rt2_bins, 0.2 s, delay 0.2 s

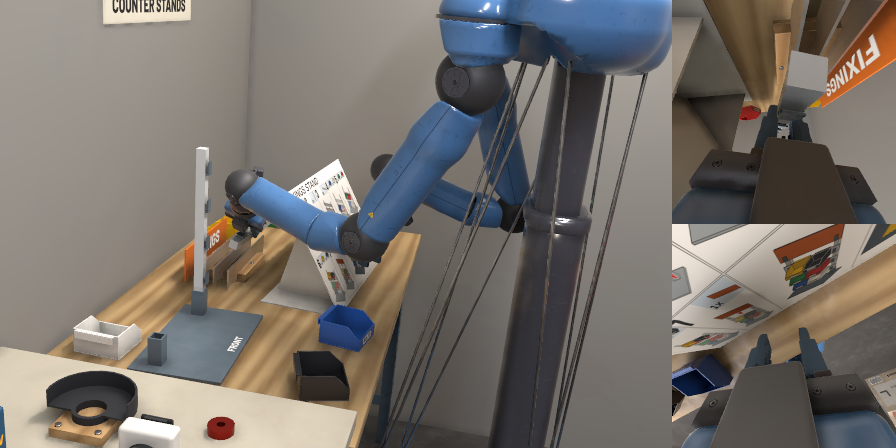R 268 -182 91, 8 2 -100, -43 -90 -5, 41. L 560 -148 137, 12 -73 -67, 96 -9 27, 19. Base. Camera 62 1445 695, 17 -94 -30, -98 -20 8

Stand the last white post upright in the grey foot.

0 128 128 128 128 128 128 145 142 134 169 130 85 117 255 128 128 128
